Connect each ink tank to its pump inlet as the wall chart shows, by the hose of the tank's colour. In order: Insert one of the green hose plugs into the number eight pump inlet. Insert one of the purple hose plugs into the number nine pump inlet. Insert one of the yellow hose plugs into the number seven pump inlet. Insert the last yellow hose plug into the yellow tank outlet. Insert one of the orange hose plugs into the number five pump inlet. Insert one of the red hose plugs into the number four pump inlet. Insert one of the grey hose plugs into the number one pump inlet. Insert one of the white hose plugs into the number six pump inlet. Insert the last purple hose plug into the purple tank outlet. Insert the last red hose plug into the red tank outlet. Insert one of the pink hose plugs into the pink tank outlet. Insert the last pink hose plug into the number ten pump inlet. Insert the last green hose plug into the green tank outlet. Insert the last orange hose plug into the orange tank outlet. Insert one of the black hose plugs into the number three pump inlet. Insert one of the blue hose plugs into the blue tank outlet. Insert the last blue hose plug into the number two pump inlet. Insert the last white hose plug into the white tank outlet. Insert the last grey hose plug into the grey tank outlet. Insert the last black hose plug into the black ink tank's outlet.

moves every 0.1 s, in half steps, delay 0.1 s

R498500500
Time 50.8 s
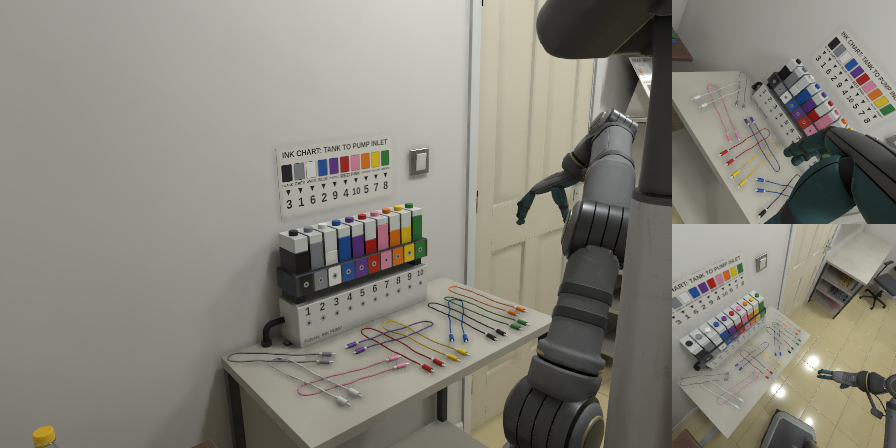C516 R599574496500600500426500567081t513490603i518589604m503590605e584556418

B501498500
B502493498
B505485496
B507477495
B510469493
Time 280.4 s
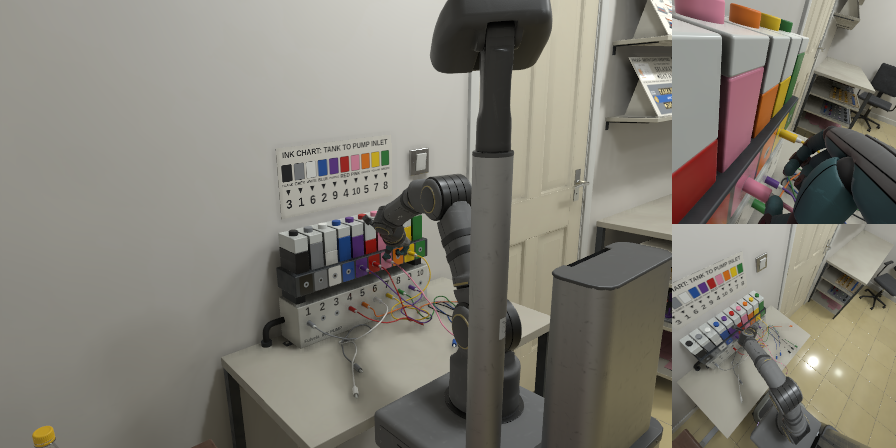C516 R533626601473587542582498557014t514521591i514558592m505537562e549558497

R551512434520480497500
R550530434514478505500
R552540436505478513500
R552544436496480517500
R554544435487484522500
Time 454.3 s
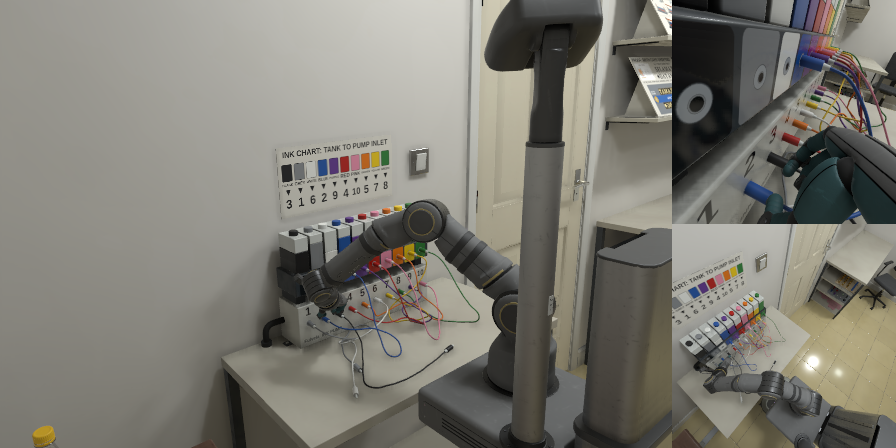C516 R484653566466584542578500563012t514522591i514557592m506537562e542571507

R521476443495412489500
R519484444495408489500
R518488440497408488500
R517490436499410486500
R517494434500410485500
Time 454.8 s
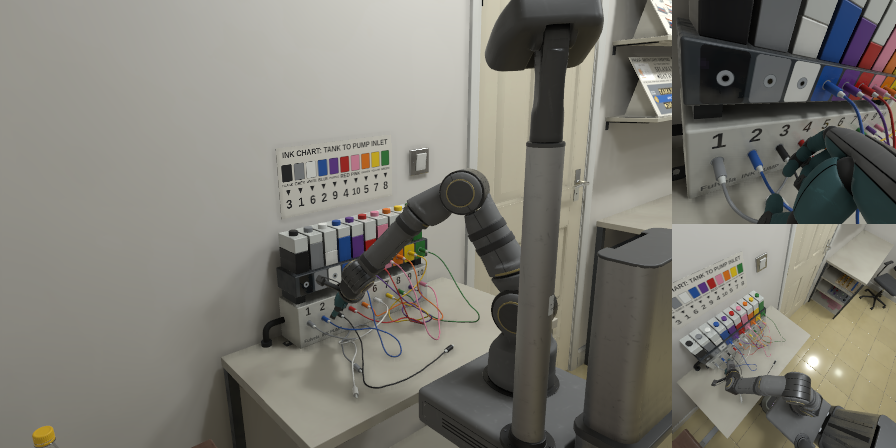C516 R488647552456589513522497597012t514522591i514557592m506537562e560555499

R517496434500410485500
R514500439500418485500
R512502450501430487500
R508504459500444490500
R510508465500450492500
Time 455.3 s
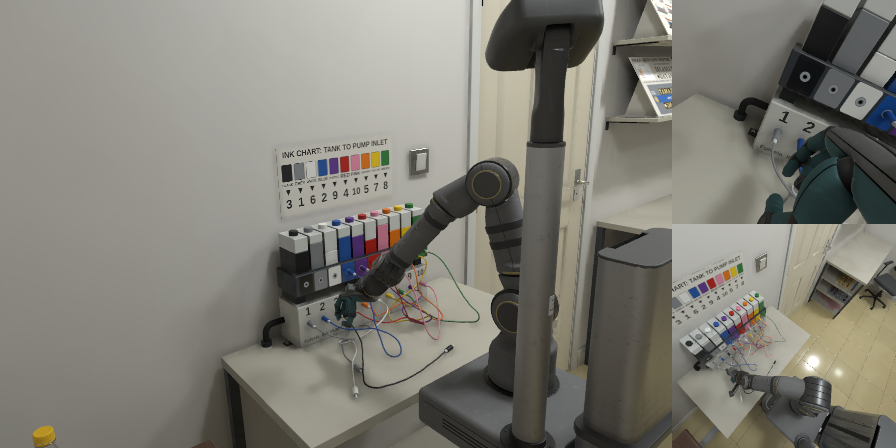C516 R492646536467593488457497590012t514522591i514557592m506537562e570550492

R508510465496452493500
R509510469493454496500
R505508470489454497500
R504510468487456499500e540522568
R507518461474448502500
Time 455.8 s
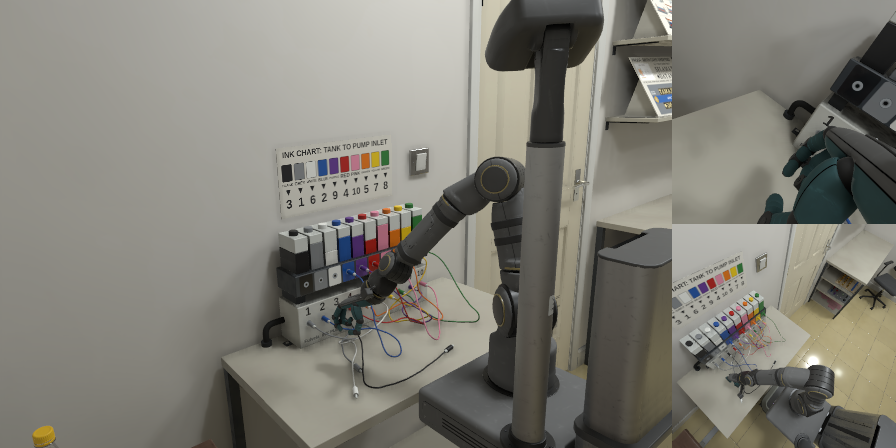C516 R494648528478595476430502571012t514522591i514557592m506537562e577551501

R511528454459440508500
R513540451447432517500
R512552450446432522500
R509564452452436524500
R508574457464442521500
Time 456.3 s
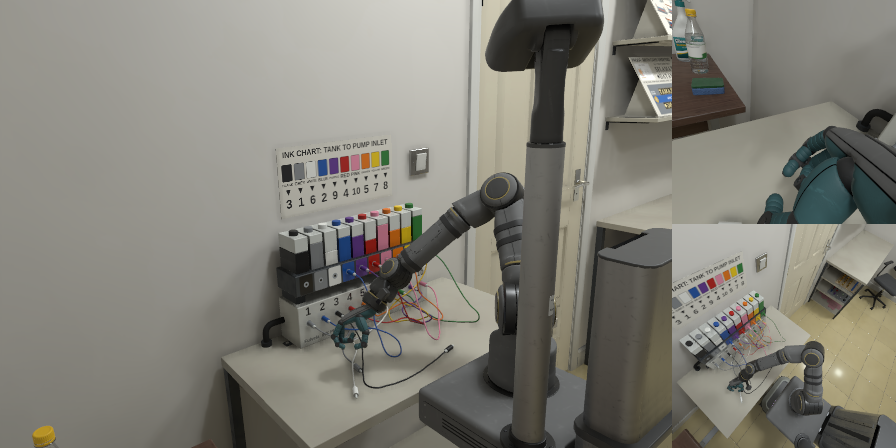C516 R496654518490583446406510532012t515522591i514557592m506537562e588569528

R507576469477456516500
R505570480488472509500
R502546491495488503500
R501522496
hold
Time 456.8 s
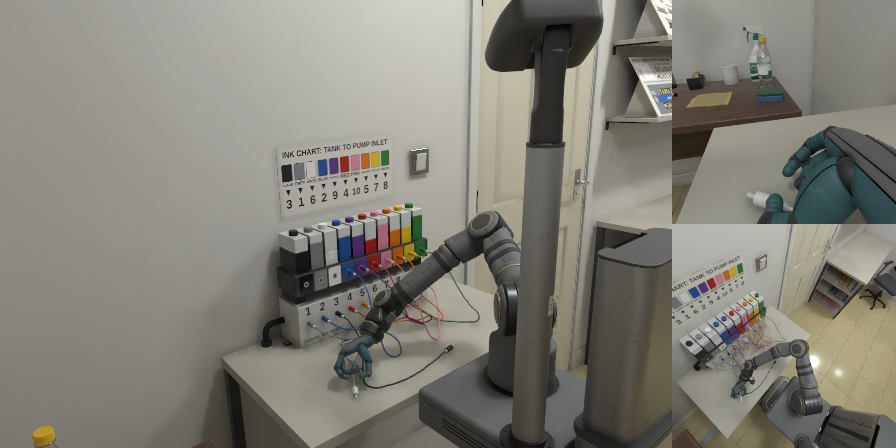C516 R498670509504569427400500494012t515522591i514557592m506537562e585593542

R500500500500500500500
R500498502
hold
R500500500
R500506494498500500500
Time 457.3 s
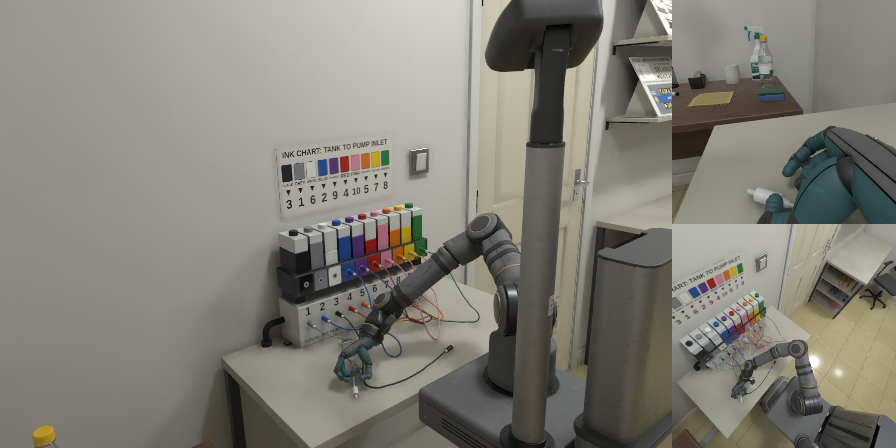C516 R498670509504568427400500494012t515522591i514557592m506537562e585594543

R501514487496500499500
R501518487
R501520489
R500520494
R501518498
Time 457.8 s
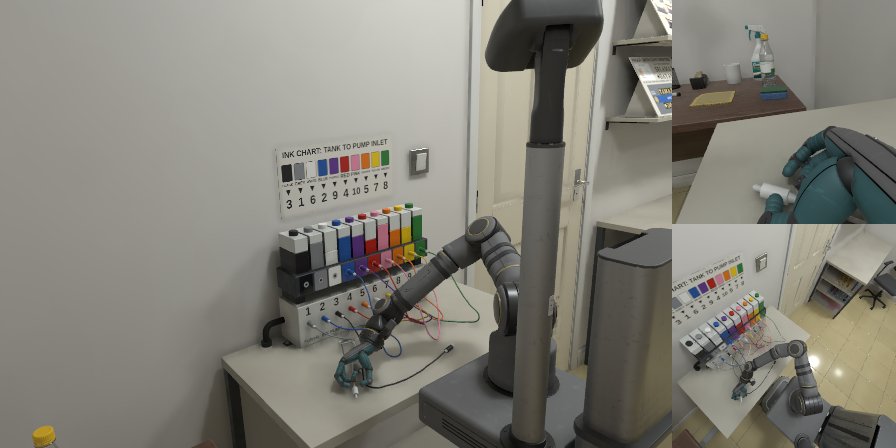C516 R498673507505567426400500494012t515522591i514557592m506537562e584596543

R500512500
R500506500
hold
Rm499500501
hold
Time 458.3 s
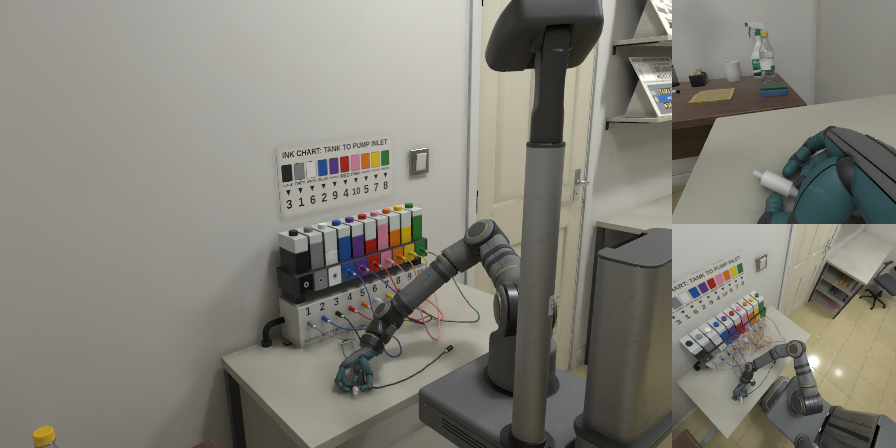C516 R498676507505567426400500494012t515522591i514557592m506536562e584598544

hold
Rt500504500i501494500m500500501
hold
Rt500504500i501494500
Ri501494500
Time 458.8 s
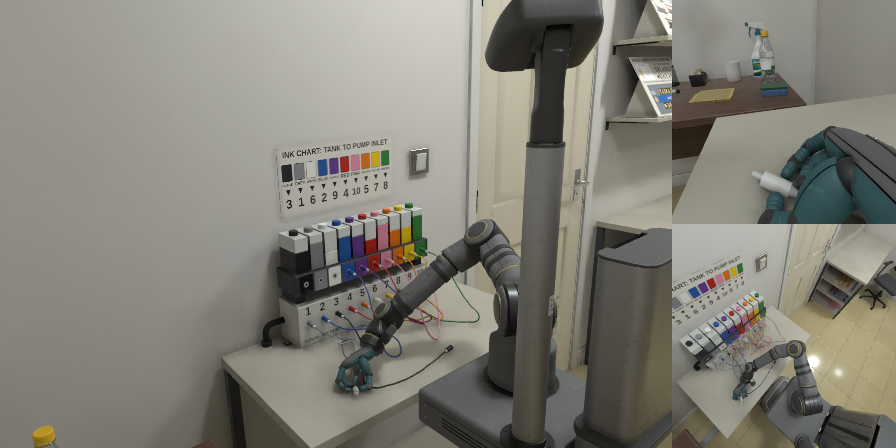C516 R498676507505567426400500494009t515524591i515555592m505536562e584598544

Ri500494500
Rt500502500i500496500
Rt500502498i500496497m500501500
Rt501507496i502492494m500500498
Rt502512493i503487491m500500497
